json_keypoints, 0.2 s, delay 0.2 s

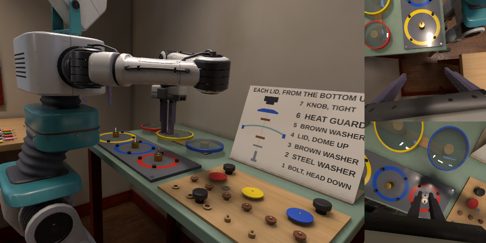R 346 -202 105, 0 0 -100, 20 -98 0, 23. L 329 377 135, 0 -17 -99, -100 0 0, 128. Base. Camera -190 -850 308, 67 71 -19, 73 -68 4
{"right": {"points": [346.1, -201.5, 225.0, 341.3, -180.7, 105.0, 349.9, -222.9, 105.1]}, "left": {"points": [329.6, 397.4, 253.6, 255.2, 376.8, 135.6, 403.2, 377.2, 135.1]}, "base": [0.0, 0.0, 0.000]}

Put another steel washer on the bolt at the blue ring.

{"right": {"points": [324.7, -107.7, 222.9, 319.9, -88.8, 102.9, 328.8, -125.9, 102.8]}, "left": {"points": [329.6, 397.6, 253.6, 255.3, 376.8, 135.6, 403.3, 377.2, 135.2]}, "base": [-0.1, 0.0, 0.000]}
